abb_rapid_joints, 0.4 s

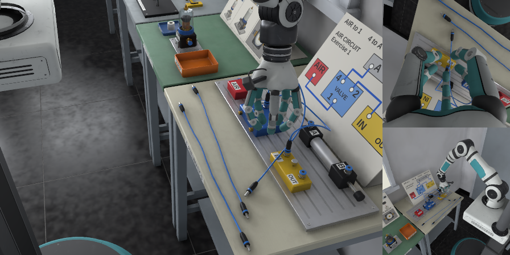R joints 6 50 97 -24 39 -52, 591 -121 180, -7 -25 -97, 40 88 -26, 40, tips 0 -28 147, 27 -8 147, 16 23 147, -17 23 146, -27 -9 146. Torso joints 875. Base. Camera 206 -770 771, 22 74 -64, 96 -29 0
MoveAbsJ [6.2,49.9,96.6,-24.3,38.5,-52.1], vmax, fine, tool0;
g_MoveTo 39.8;
Set_thumb [0.0,-27.8,146.6];
Set_index [26.8,-8.4,146.8];
Set_middle [16.5,22.6,146.5];
Set_ring [-16.6,22.5,146.3];
Set_little [-27.0,-8.7,146.5];
Set_torso [875.3];
Set_base [0.0,0.0,0.0];

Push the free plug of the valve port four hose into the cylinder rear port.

MoveAbsJ [6.7,61.3,90.9,-42.9,42.9,-40.4], vmax, fine, tool0;
g_MoveTo 40.2;
Set_thumb [0.0,-27.9,146.6];
Set_index [26.9,-8.5,146.7];
Set_ring [-16.6,22.4,146.4];
Set_little [-27.1,-8.8,146.4];
Set_base [0.0,-0.1,0.0];
